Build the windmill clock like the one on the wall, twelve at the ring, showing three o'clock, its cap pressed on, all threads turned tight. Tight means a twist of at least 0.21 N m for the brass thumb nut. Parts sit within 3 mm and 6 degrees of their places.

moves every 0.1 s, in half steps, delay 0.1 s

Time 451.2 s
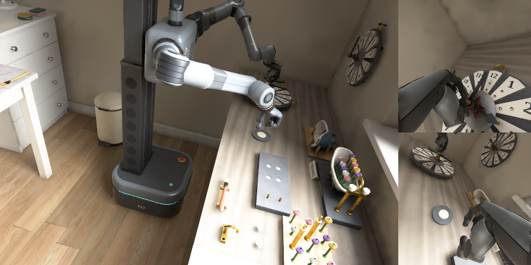C537 R594662489500600500585500553011t517527608i526565609m506544574r487540567e495590445 L628667610502600499430501429000t517461605i524449607m506456569r487460561e563586664

L499516504t502491497i499508495m500501500r500500501
L499502504t501502501i500496500m500500504r500500504e499492498
L500496502t500511504i501487502m500500506r500500506
L500490502t500512504i501486502m500500505
L498492501t500512504m500500503
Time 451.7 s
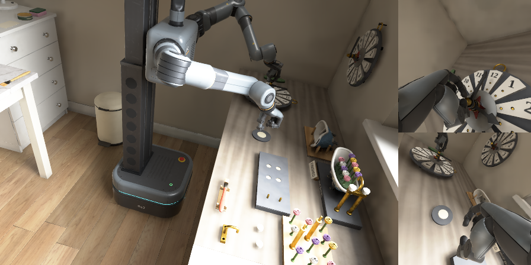C537 R595662489500600500585500553011t517527608i526565609m506544574r487540567e495590445 L628666610500600500430500429004t517468608i525439609m506456574r487460566e563585664

L498500501t500505500
L500510500t500501499
L502514500
L502514500t500499499
L500510500
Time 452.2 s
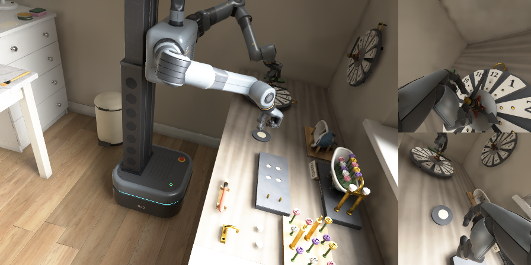C537 R595662489500600500585500553011t517527608i526565609m506544574r487540567e495590445 L628668611500600500430500429010t517472608i526435609m506456575r487460567e563586664

hold
hold
hold
Lt500496500i499505500
hold
Li499505500
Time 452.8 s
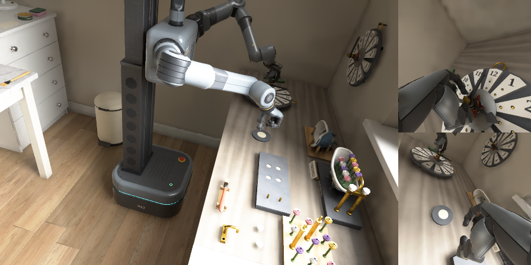C537 R595662489500600500585500553011t517527608i526565609m506544574r487540567e495590445 L628669611500600500430500429007t517470607i525438609m506456575r487460567e564586664

Lt500502500i499505500
Li499505500
Li500503500
Lt500499500i500500499m500500499r500500499
Lm500500498
L499500498t500498499i500501499r500500498
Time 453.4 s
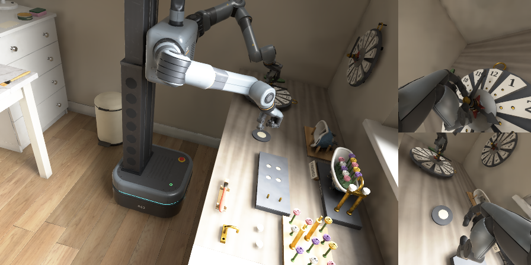C537 R595662489500600500585500553011t517527608i526565609m506544574r487540567e495590445 L628669611500600500430500429005t517471608i525443609m506456574r487460566e564586664

Lm500500498
hold
Lr500500499
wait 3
Lt501499500
hold
hold
L500498500
L500496500
hold
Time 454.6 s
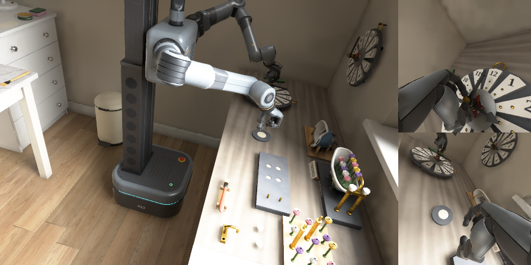C537 R595662489500600500585500553011t517527608i526565609m506544574r487540567e495590445 L628669611500600500430500429004t517470607i525443609m506456572r487460564e564586664

L500496500
L500496500
Lt500499500i500502499
L498500501
Lt500499500
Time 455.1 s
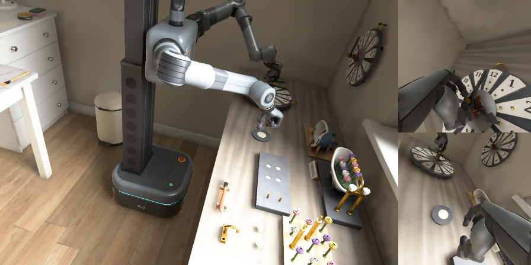C537 R595662489500600500585500553011t517527608i526565609m506544574r487540567e495590445 L628668611500600500430500429002t518469607i525443609m506456572r487460564e563586664

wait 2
L500496500i500501500
L500490500i500501500
L498482500t500501500i500499500
L494474499t500503500i500496500
L482454496t500508501i501489500m500500501r500500501
L465432492t500512500i502485500m500500502r500500502e474472514
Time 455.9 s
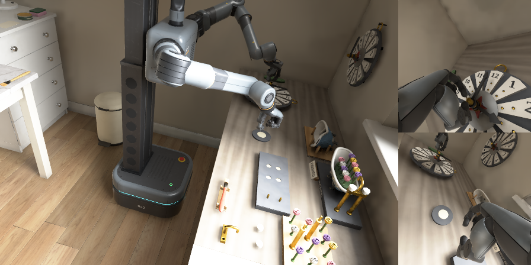C537 R595662489500600500585500553011t517527608i526565609m506544574r487540567e495590445 L627663610500600500430500429005t518471607i525441609m506456572r487460564e561584665

L440422486t500514502i502483500e467468517
L425426480t500509500i501489500m500500502r500500502e467474517
L438448483e476482513
L463470489
L485488494
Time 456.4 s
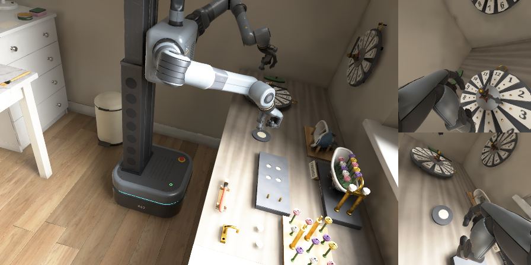C537 R595662489500600500585500553011t517527608i526565609m506544574r487540567e495590445 L613646607501600500430500429028t518485608i527423609m506456575r487460567e555578669

L496498499
hold
L500500502
hold
hold
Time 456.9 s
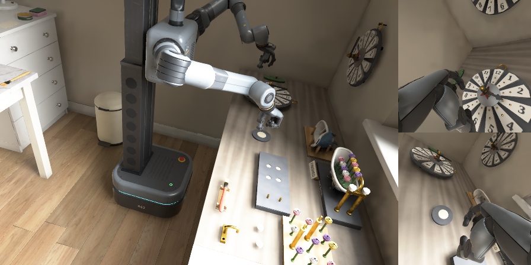C537 R595662489500600500585500553011t517527608i526565609m506544574r487540567e495590445 L611645606500600500430500429029t518485608i527423609m506456575r487460567e554578669

hold
hold
hold
hold
hold
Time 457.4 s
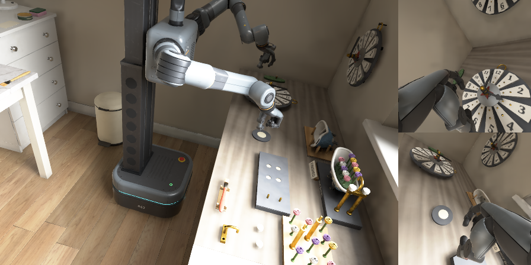C537 R595662489500600500585500553011t517527608i526565609m506544574r487540567e495590445 L611645606500600500430500429029t518485608i527423609m506456575r487460567e554578669

hold
hold
hold
hold
hold
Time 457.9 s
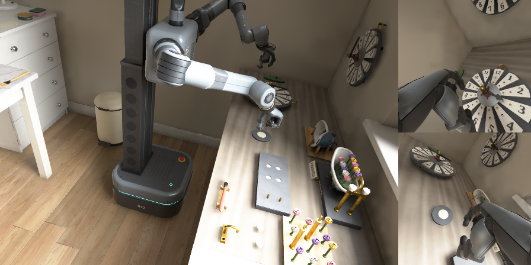C537 R595662489500600500585500553011t517527608i526565609m506544574r487540567e495590445 L611645606500600500430500429029t518485608i527423609m506456575r487460567e554578669

done
